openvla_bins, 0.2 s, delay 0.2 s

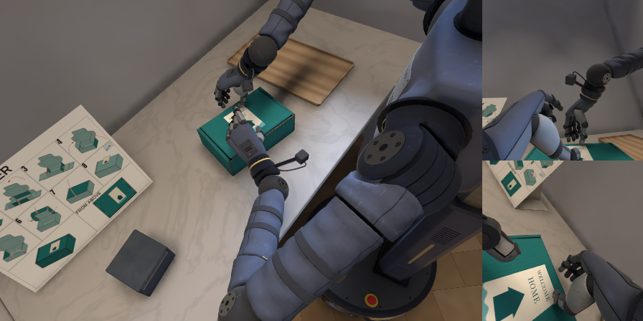R -24 -178 964, 12 53 84, -96 -15 24, 37, tips 16 25 122, 23 79 126, 3 76 126, -13 72 122, -27 74 110. L 14 -117 836, -4 -61 79, 65 59 49, 55, tips 16 6 122, 15 -85 125, 7 -43 74, -10 -40 66, -21 -39 60. Base. Camera 811, -13 -53 -84

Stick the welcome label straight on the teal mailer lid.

128 128 128 128 128 128 255 130 124 127 129 127 128 128 131 128 128 136 127 128 133 125 128 128 128 128 128 128 112 128 128 128 128 128 128 128 128 128 128 128 128 128 128 128 128 128 128
